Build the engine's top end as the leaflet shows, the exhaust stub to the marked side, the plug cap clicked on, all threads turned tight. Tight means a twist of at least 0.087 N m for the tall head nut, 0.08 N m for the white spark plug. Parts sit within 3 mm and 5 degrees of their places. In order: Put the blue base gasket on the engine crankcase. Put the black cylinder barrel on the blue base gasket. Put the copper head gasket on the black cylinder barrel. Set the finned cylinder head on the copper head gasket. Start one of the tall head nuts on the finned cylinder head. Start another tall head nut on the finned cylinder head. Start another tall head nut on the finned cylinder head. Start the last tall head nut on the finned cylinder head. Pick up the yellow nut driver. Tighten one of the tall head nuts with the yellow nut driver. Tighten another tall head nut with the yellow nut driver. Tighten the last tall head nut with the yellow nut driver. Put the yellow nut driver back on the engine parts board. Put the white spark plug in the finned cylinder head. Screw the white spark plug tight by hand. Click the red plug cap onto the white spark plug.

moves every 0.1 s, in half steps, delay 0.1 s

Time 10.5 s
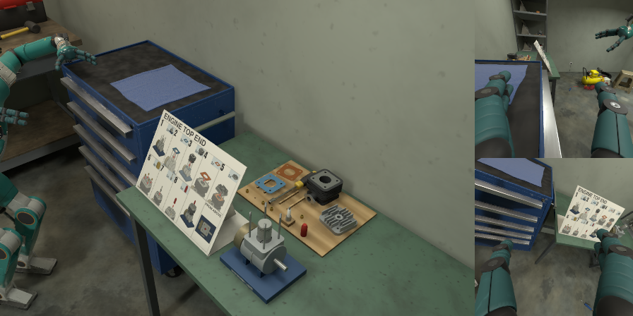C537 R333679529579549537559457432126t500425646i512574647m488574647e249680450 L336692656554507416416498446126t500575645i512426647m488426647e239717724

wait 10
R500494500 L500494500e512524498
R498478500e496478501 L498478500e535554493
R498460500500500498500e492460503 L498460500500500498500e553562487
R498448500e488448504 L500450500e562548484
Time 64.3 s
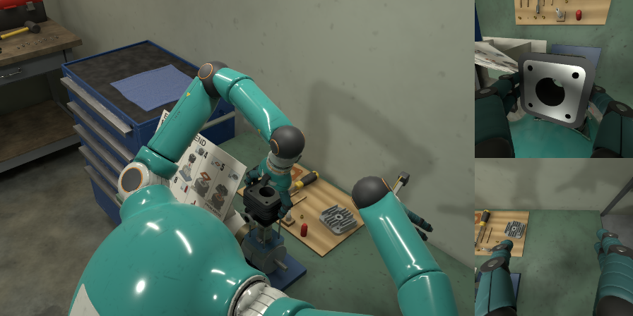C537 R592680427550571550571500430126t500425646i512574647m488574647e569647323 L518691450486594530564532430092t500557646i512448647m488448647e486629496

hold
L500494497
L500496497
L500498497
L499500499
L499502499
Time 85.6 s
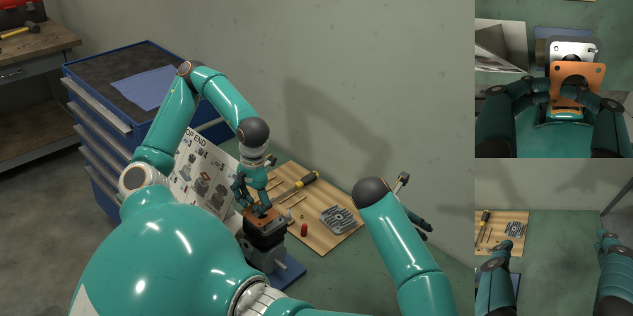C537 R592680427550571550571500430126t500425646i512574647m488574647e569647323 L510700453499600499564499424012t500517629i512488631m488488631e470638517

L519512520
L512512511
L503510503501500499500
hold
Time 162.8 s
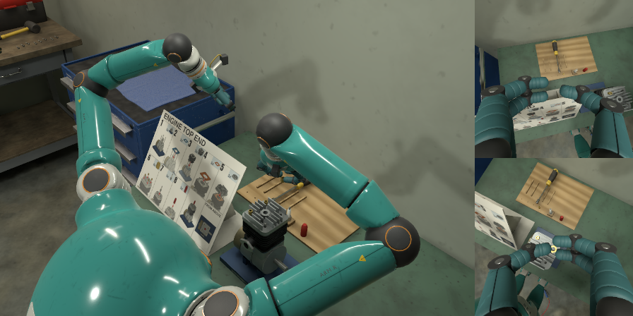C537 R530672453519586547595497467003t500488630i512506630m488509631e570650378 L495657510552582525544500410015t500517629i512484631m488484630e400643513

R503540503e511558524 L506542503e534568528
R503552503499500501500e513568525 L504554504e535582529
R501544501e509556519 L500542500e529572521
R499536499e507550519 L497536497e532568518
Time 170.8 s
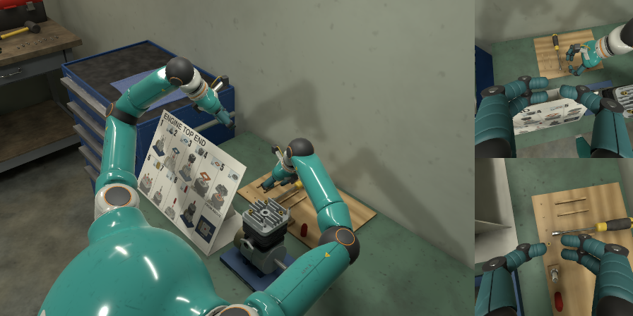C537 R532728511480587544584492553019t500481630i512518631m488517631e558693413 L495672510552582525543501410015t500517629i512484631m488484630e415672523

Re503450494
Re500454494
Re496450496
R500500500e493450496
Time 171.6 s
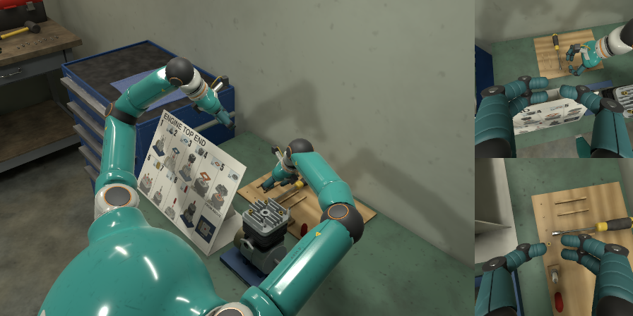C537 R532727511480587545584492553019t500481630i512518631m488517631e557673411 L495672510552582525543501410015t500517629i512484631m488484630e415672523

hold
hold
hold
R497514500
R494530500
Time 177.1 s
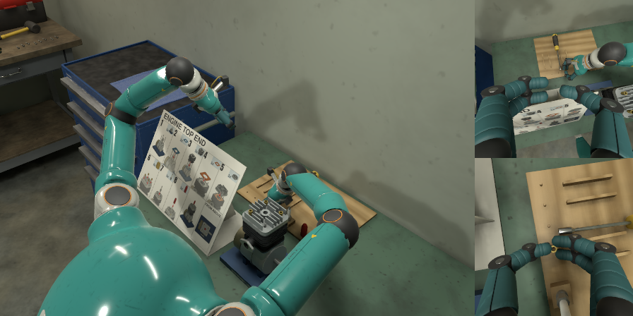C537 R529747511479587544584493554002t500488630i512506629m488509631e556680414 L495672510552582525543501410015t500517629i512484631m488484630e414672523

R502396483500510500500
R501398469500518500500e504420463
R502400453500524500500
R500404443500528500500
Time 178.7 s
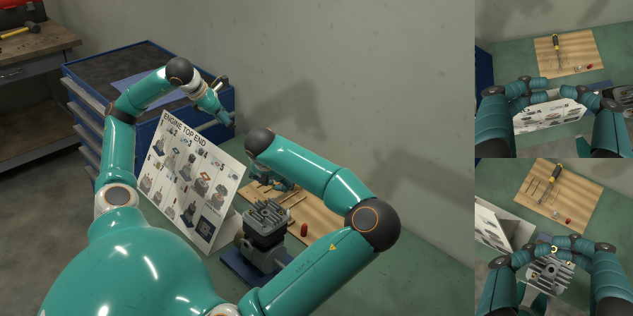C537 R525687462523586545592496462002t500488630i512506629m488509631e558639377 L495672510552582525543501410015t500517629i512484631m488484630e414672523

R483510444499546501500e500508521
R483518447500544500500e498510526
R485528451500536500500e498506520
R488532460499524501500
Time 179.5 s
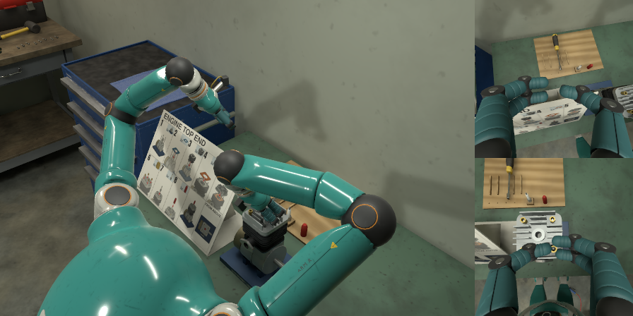C537 R520694443539586531566497425002t500488630i512506629m488509631e558641382 L495672510552582526543501410015t500517629i512484631m488484630e414672523

hold
R500502500
R500504500
R499508501
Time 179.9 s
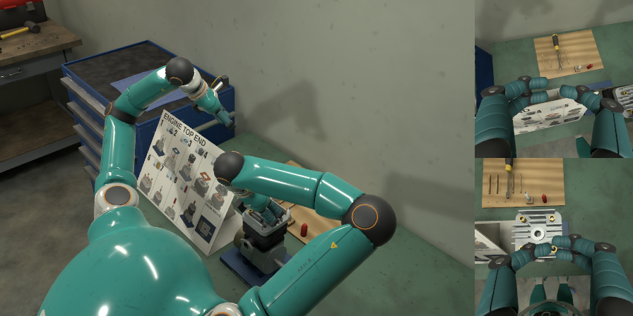C537 R520695443539587531566497425002t500488630i512506629m488509631e558641382 L495672510552582526543501410015t500517629i512484631m488484630e414672523

R499510501
R500512500
R500512500
R500508500
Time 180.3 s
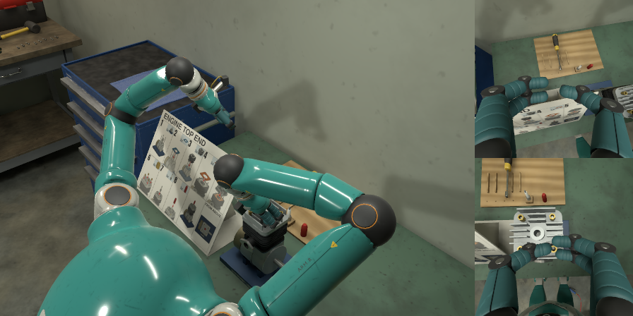C537 R520697443539587531566497425002t500488630i512506629m488509631e558641383 L495672510552582526543501410015t500517629i512484631m488484630e414672523

R500504500
hold
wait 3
R500502500
R500504500
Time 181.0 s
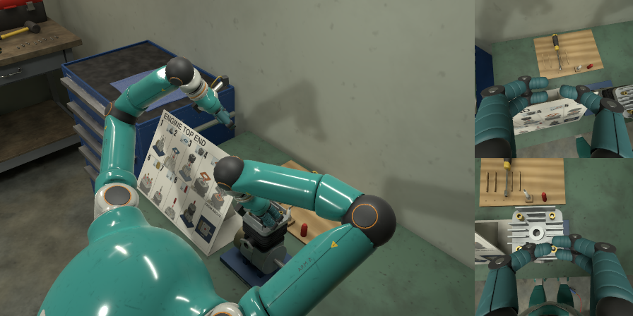C537 R520698443539587531566497425002t500488630i512506629m488509631e559642383 L495672510552582526543501410015t500517629i512484631m488484630e414672523

R500506500
R500506500
R500506500
R500506500
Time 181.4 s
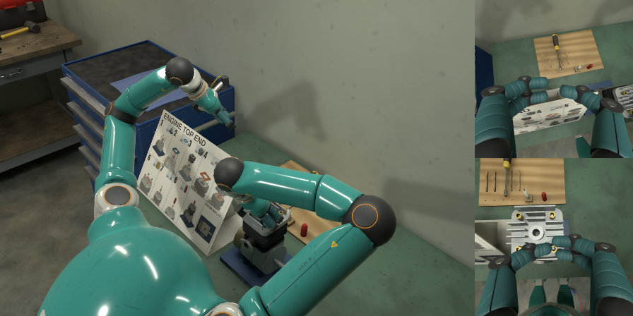C537 R520699443539587531566497425002t500488630i512506629m488509631e559642384 L495672510552582526543501410015t500517629i512484631m488484630e414672523

hold
R500504500
R500506500
R500500500
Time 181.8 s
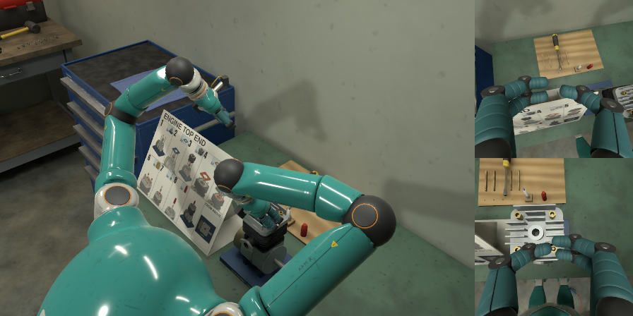C537 R520700443539587531566497425002t500488630i512506629m488509631e559643384 L495672510552582525543501410015t500517629i512484631m488484630e414672523

hold
hold
hold
hold
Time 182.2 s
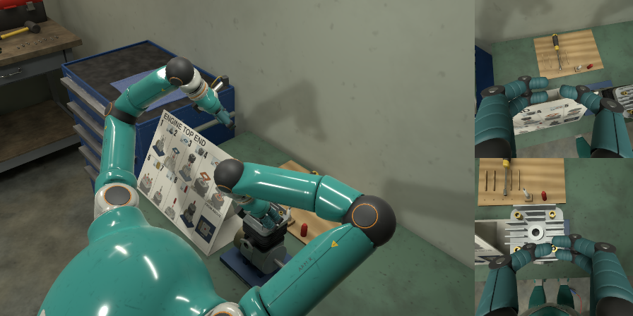C537 R520700443539587531566497425001t500489629i512506629m488509631e559643384 L495672510552582525543501410015t500517629i512484631m488484630e414672523

hold
Rt500501499
Rt500501500m500498499
Rt500499500m500501500
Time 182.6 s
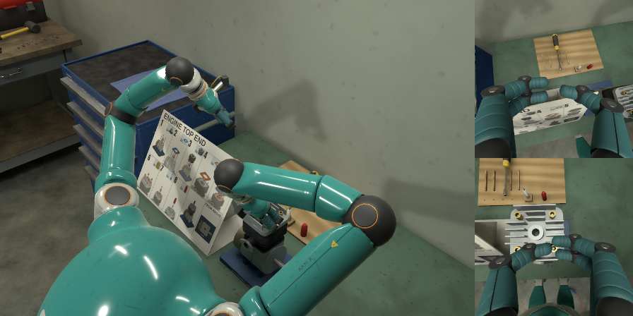C537 R520700443539587531566497425001t500489630i512506629m488509631e559643384 L495672510552582526543501410015t500517629i512484631m488484630e414672523

Rt500498500i500502500m500502500
Rt500497500i500504500m500504500
Rt500496500i500505500m500505500
Rt500494501i500507501m500505500
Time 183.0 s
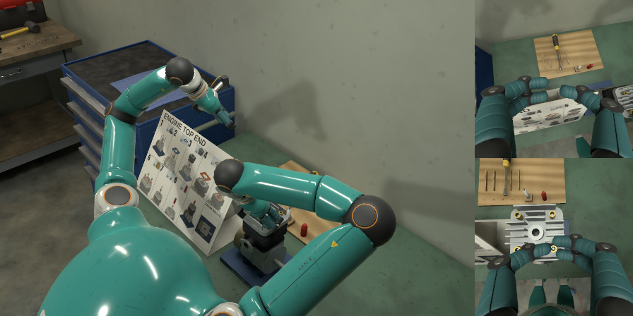C537 R520700443539587531566497425005t500487630i512507629m488511631e559643384 L495672510552582526543501410015t500517629i512484631m488484630e414672523

Rt500495500i500506501
Rm500502499
Ri500503500
hold
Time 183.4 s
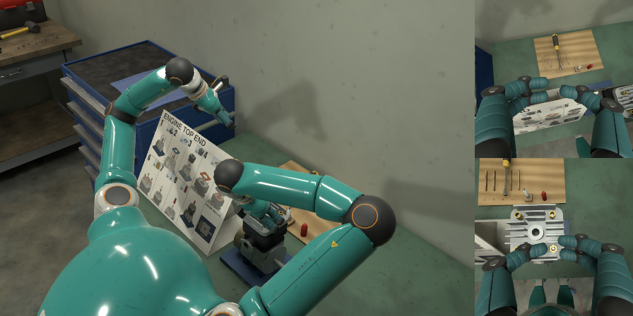C537 R520700443539587531566497425015t500482630i512514630m488515631e559643384 L495672510552582526543501410015t500517629i512484631m488484630e414672523

Ri500501500
hold
Rt500501500
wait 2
Rt500501500 Lt500504504i500496504m500496504
Rt500501500 Lt500517513i500482513m500482513
Lt500539518i500461517m500461518
Lt500548512i500455512m500455512
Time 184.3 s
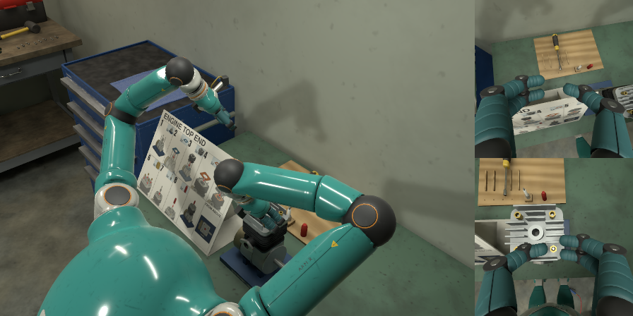C537 R520700443539587531566497425016t500483629i512516630m488516631e559643384 L495672510552582526543501410037t500527639i512473640m488473640e414672523

Lt500537503i500462502m500462502
Lt500521497i500479498m500479498
Lt500510498i500489498m500489498
hold
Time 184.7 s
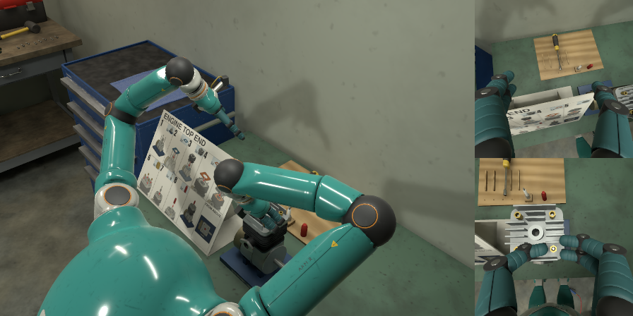C537 R520700443539587531566497425015t500483629i512516630m488516631e559643384 L495672510552582526543501410123t500571647i512431647m488431648e414672523

hold
hold
hold
R500496500 L507502498500498500500t500495500i500505500m500505500
R500490500 L514502496499496501500t500488500i500512500m500512500e511492499
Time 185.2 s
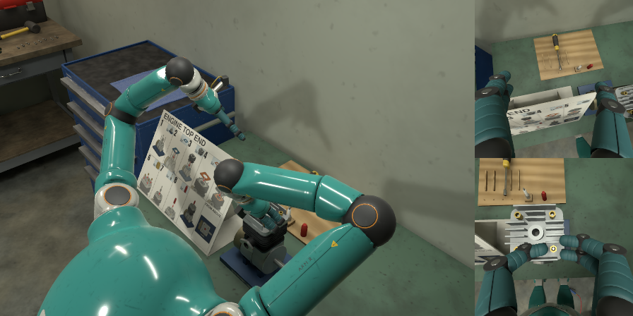C537 R520700443539587531566497425015t500483629i512516630m488516631e559643384 L495672510552582526544501410126t500575646i512426647m488426647e414672523

R500480500 L527504494499492501500t500489499i500511500m500511500e521484498
R500474500 L536506493497490503500t500491499i500511499m500511499e532480497
R500470500 L543508491497488503500t500493499i500511499m500511499e541480497
R501472501 L543508491497488503500t500494500i500511500m500511500e539480495
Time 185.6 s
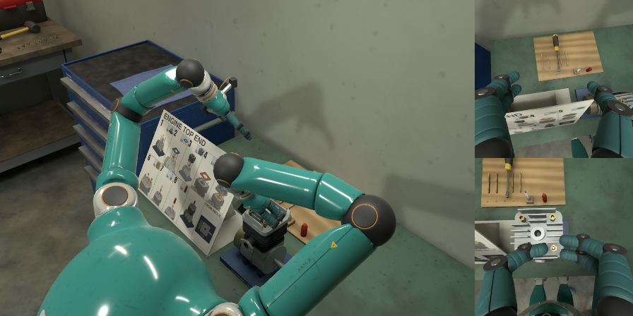C537 R520695443539587531566497425015t500483629i512516630m488516631e558641383 L501673509548583527549500413103t500562646i512441647m488441647e419669522

R501478501 L531506493499492501500t500494500i500512500m500512500e527482494
R500486500 L518504495500496500500t500493500i500513500m500513500e513486495
R499492499 L507502498500498500500t500492500i500512500m500512500
Lt500492500i500512500m500512500
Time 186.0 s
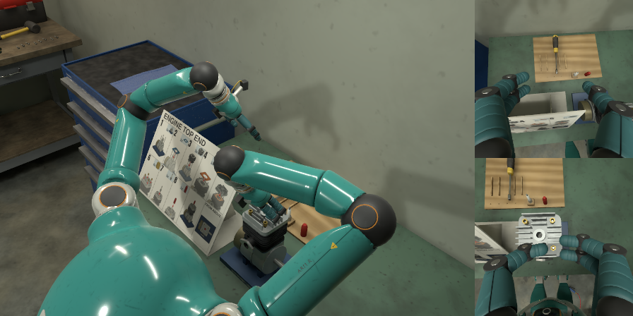C537 R520691443539587531566497425015t500483629i512516630m488516631e558640382 L507674507546584529554500416080t500553646i512456646m488456646e425665521

Lt500491500i500506500m500506500
Lt500491500i500505500m500505500
L500500500t500491500i500504500m500504500
R500498500 L500498500t500489500
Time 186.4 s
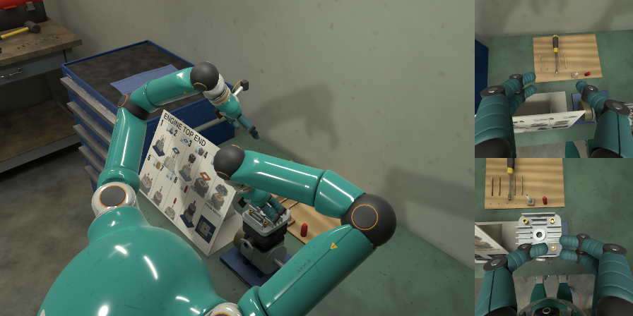C537 R520691443539587531566497425015t500483629i512516630m488516631e558640381 L507674507546584529554500416061t500543646i512465647m488465647e425665521

R500486500e508508512 L499486499t500496500i500505500m500505500e507496501
R499468499501500499500e512504519 L497466497501500499500i500501500m500501500e511484499
R497454500e509494519 L500450497t500496499i500503499m500503499e513470498
R497442500501500499500e504484514 L499440499t500486497i500509498m500509498e513462495
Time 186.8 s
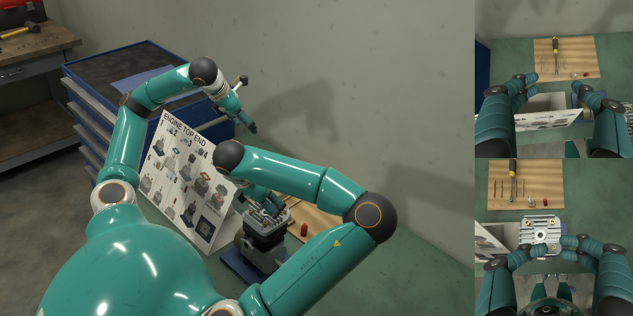C537 R520686443540586532566497425015t500483629i512516630m488516631e559640383 L507669507546583530554500416051t500537646i512468647m488468647e427664521

R499448499e502478507 L499448499t500499500i500499500m500499500e505460494
R499454499501500499500e499472501 L499452499501500499500t500502501e498458493
R500458500e496470499 L499456499e494456492
R500460500e496472496 L500460500e492456490
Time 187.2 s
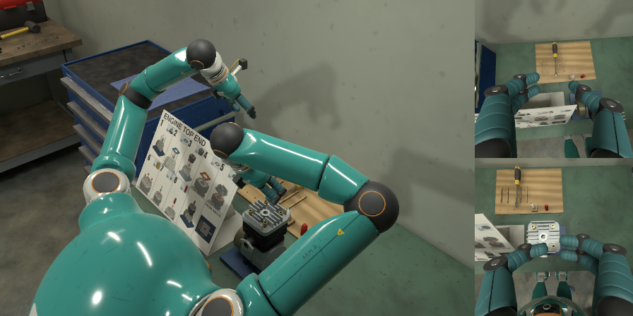C537 R519675443540586532566497425015t500483629i512516630m488516631e559636385 L507657506547583530554500416046t500533645i512469646m488469646e428655520

R500466500e496476496 L501468501e492462490
R501478501499500501500e498484496 L503480503499500501500e492468490
R504492504497498503500e501496499 L504496504497500503500e491478492
R504504504e504508501 L504508504e497496497
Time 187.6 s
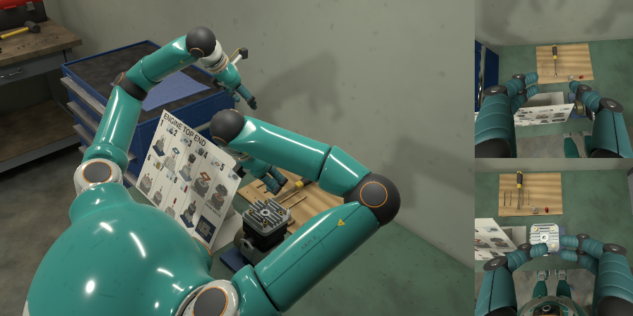C537 R519668443540586532566497425015t500483629i512516630m488516631e558630384 L507651507547583530554500416048t500533646i512468646m488468646e426647518

hold
hold
hold
hold
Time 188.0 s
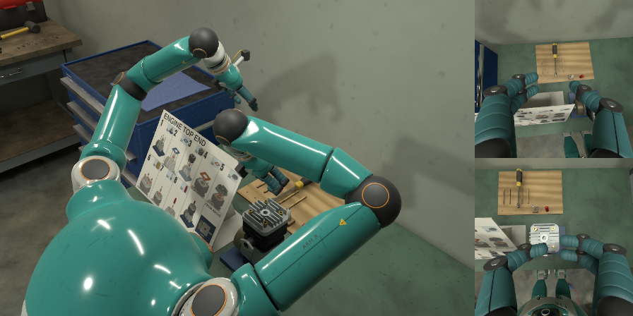C537 R520669443539587531567497426015t500483629i512516630m488516631e559632384 L507653507546584529554500416048t500533646i512468646m488468646e426647518

L500498500 B502502500
R500500500 B509509500
B517517500
B524524500
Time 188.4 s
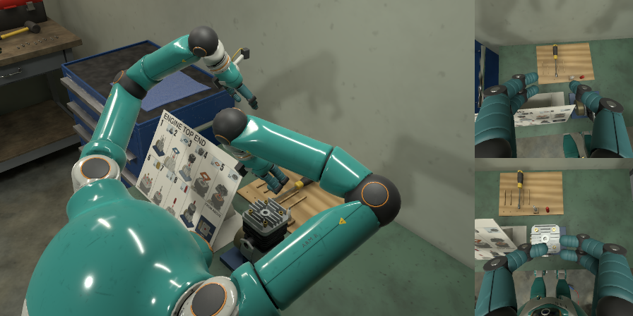C537 R520669445539586532567497426015t500483629i512516630m488516631e559631386 L508652509546584529554500416048t500533646i512468646m488468646e426646520

B529529500
B531531500
B529530500
B525525500
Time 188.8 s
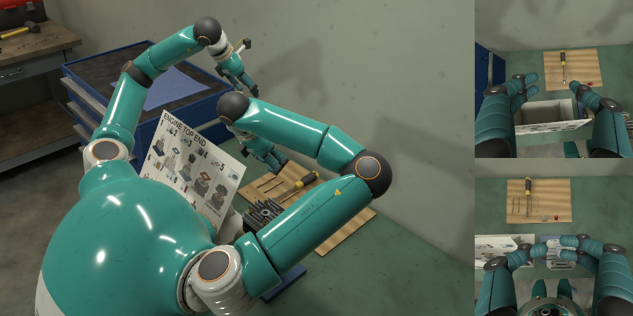C537 R521669464539587531567497426015t500483629i512516630m488516631e560632403 L509653528546584529554500416048t500533646i512468646m488468646e427646536

B518519500
B510511500
hold
L498496493
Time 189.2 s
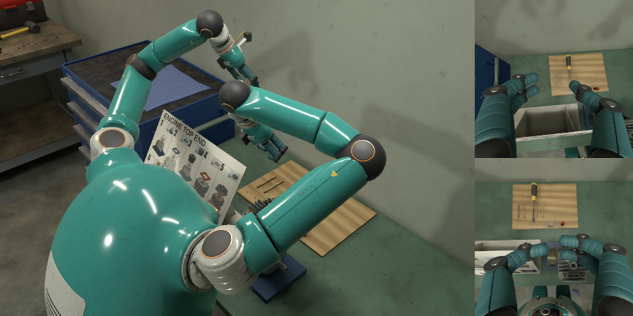C537 R522669474539587531567497426015t500483629i512516630m488516631e561631415 L510653538546584529554499416048t500533646i512468646m488468646e428646548

hold
hold
hold
hold
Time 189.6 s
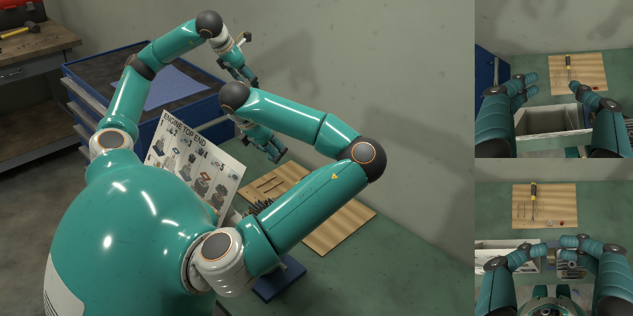C537 R522669473539587532567497426015t500483629i512516630m488516631e561631414 L509652537546584529554500416048t500533646i512468646m488468646e428646548

hold
hold
R500500500 L500500500e494490497
Le478474494
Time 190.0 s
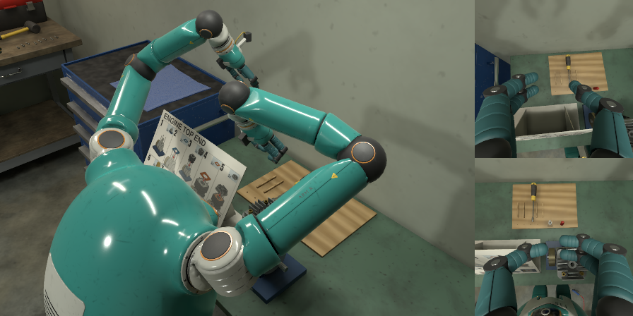C537 R522669473539587532567497426015t500483629i512516630m488516631e561631414 L509652537546584529554500416048t500533646i512468646m488468646e428646548

Le467464492
Le467460489
Re500496497 Le470462486
L500496500e471460484
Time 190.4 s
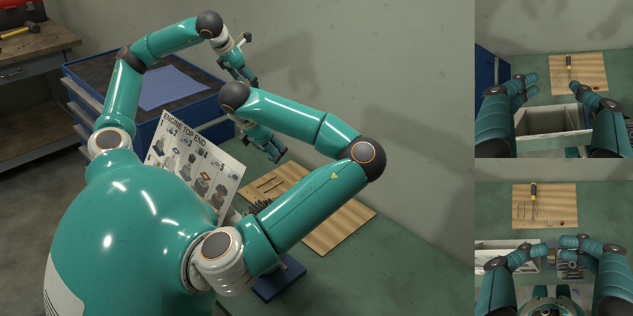C537 R522669473539586532567497426015t500483629i512516630m488516631e561632414 L509652537546584529554500416048t500533646i512468646m488468646e422640546

Re502508504 Le475468486
Le472462483
Le478472486
Le478468483
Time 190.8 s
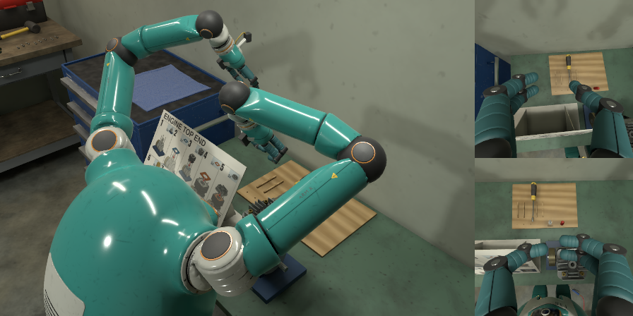C537 R522669473539587531567497426015t500483629i512516630m488516631e561632415 L509653537546584529554500416048t500533646i512468646m488468646e417632543

Le481470483
Le484470482
L500500500499500499500e484472482
Le483470480
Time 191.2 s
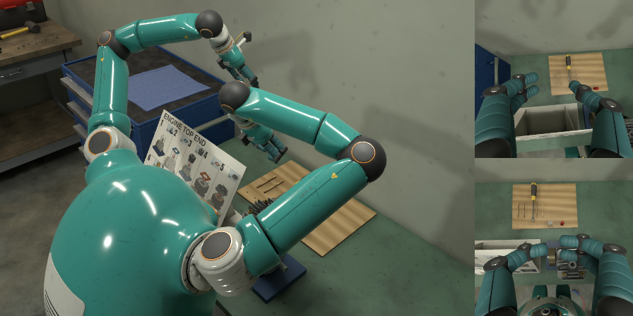C537 R522669473539587532567497426015t500483629i512516630m488516631e561632415 L509653537546584529554500416048t500533646i512468646m488468646e413625539

Le486470479
Le486472479
Le489472479
hold
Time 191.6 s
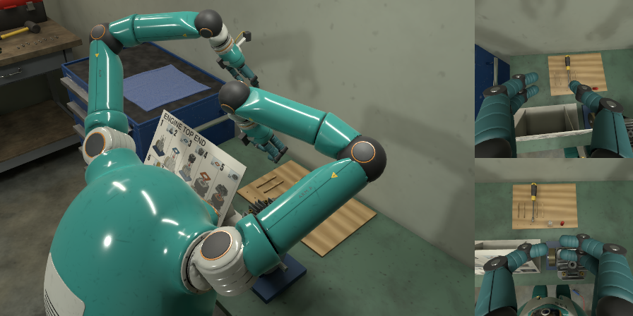C537 R522669473539587532567497426015t500483629i512516630m488516631e561631414 L509653537546584529554500416048t500533646i512468646m488468646e410619535

hold
hold
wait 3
R500502500499498501500
R501504499497496503500
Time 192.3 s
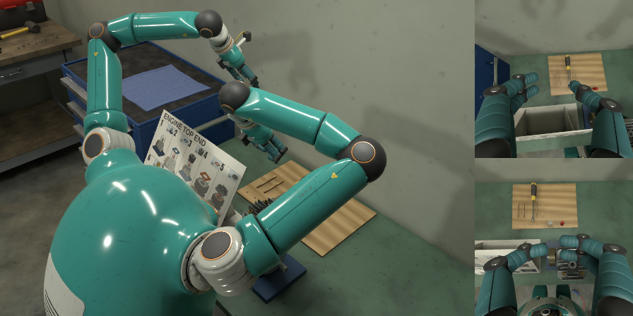C537 R522669473539587532567497426015t500483629i512516630m488516631e561631414 L509653537546584529554500416048t500533646i512468646m488468646e409617533

R504508496496494504500
R504510493495492509500
R505514491492488512500e519528488
R507516490492486515500e523538486
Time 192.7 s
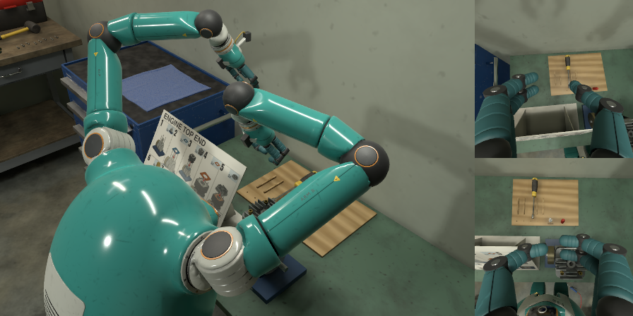C537 R522671472534589531570498429015t500483629i512516630m488516631e563633413 L509653537546584529554500416048t500533646i512468646m488468646e409617533

R508518488491484516500e525540482
R509520487491480519500e526542475
R511522485491478522500e527546470
R512524481493476523500e528554466
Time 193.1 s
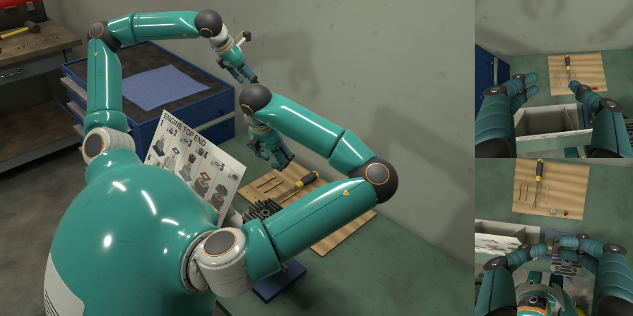C537 R524675470520594528578502438015t500483629i512516630m488516631e568642409 L509652537546584529554500416048t500533646i512468646m488468646e409617533

R513522480495472523500e528558460
R513522477497472524500e526558453
R514524472500470527500e523560448
R517522472503470527500e521562441
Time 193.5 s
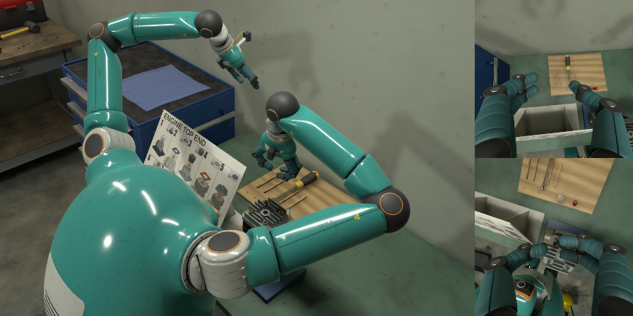C537 R526680465498597526588514454015t500483629i512516630m488516631e574654400 L509653537546584529554500416048t500533646i512468646m488468646e409617533

R520522469506470527500e515564438
R521518468510470525500
R522520464513472525500
R522518464517472523500
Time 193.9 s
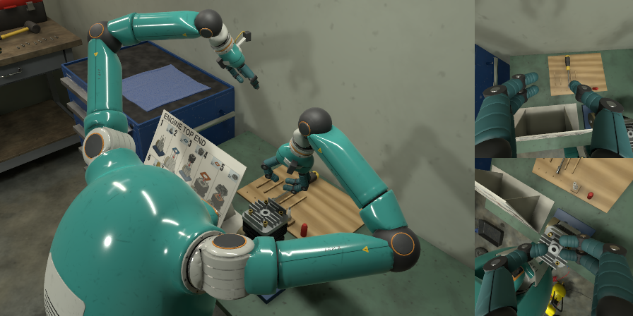C537 R529684459473593527591533476015t500483629i512516630m488516631e577667387 L509652537546584529554500416048t500533646i512468646m488468646e409617533

R524516462519474520500
R523514459522476517500e490542416
R523510456526476516500e484532413
R523508456527478511500e480526412
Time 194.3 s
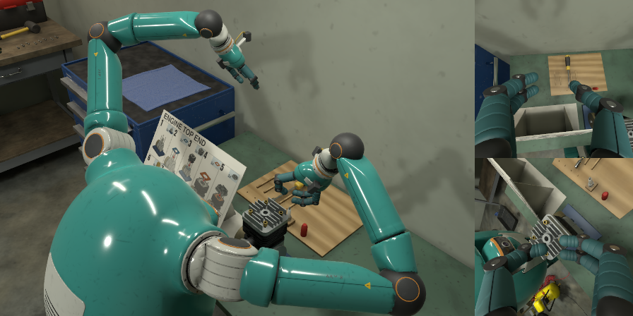C537 R534688451454583533587549499015t500483629i512516630m488516631e576678369 L509653537546584529554500416048t500533646i512468646m488468646e409617533

R522508458529480507500e476520419
R521506459529482504500e472512421
R521504459530484503500e469504424
R519500461530486500500e468496428
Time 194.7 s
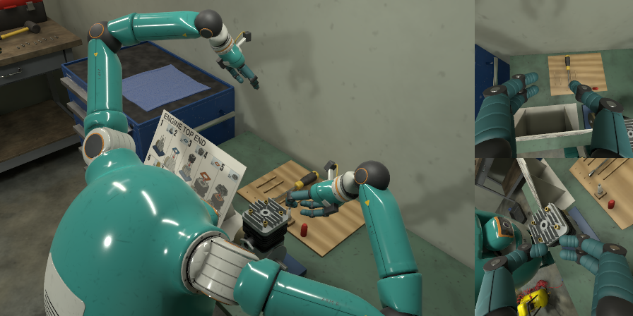C537 R538689442444572541583552523015t500483629i512516630m488516631e571682351 L509653537546584529554500416048t500533646i512468646m488468646e409617533

R517500464528486496500e470490435
R513496468526486492500e470480441
R510498471526486492500e471478449
R510496474525488490500e471474455
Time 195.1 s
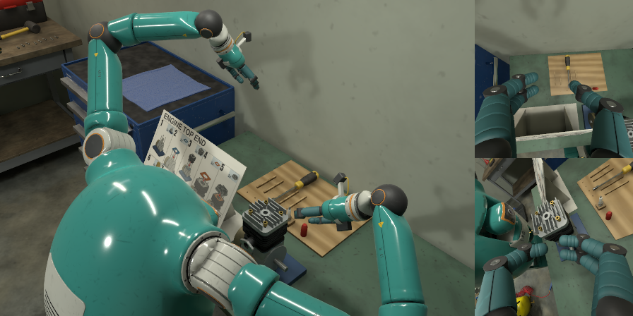C537 R542689434441564550581542541015t500483629i512516630m488516631e565680337 L509653537546584529554500416048t500533646i512468646m488468646e409618533

R509496478522488490500e474472460
R506494481521488489500e477468469
R503496484519488488500e479468473
R502496489519488488500e482470478
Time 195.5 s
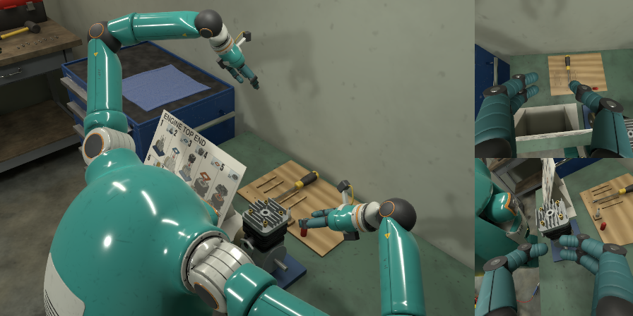C537 R544687429441559555579528555015t500483629i512516630m488516631e559674328 L509653537546584529554500416048t500533646i512468646m488468646e409617533

R500494492516490488500e483468480
R501496493515490489500e487472485
R500496494514490491500e485472489
R500496497511492491500e490472493
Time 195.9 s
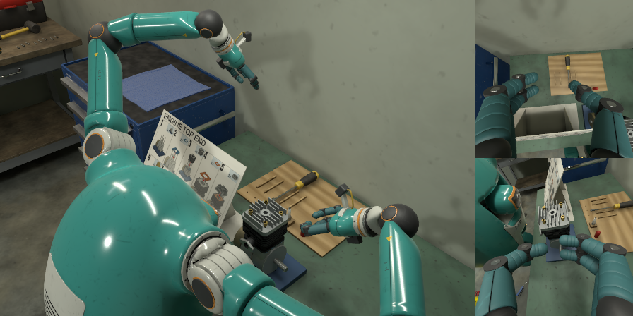C537 R544686427442557558576513564015t500483629i512516630m488516631e555668324 L509652537546584529554500416048t500533646i512468646m488468646e409617533

R500500500510494492500e493480496
R499498501508494494500e496484499
R497498500507494495500e496484499
R499498499504496496500
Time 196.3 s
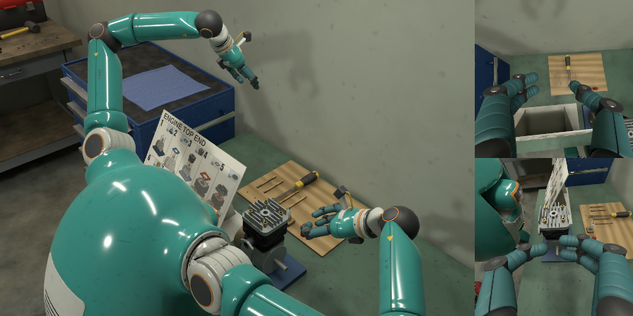C537 R544686427442556559573504568015t500483629i512516630m488516631e553663322 L509653537546584529554500416048t500533646i512468646m488468646e409617533

R500500500503498497500
hold
hold
L510512501
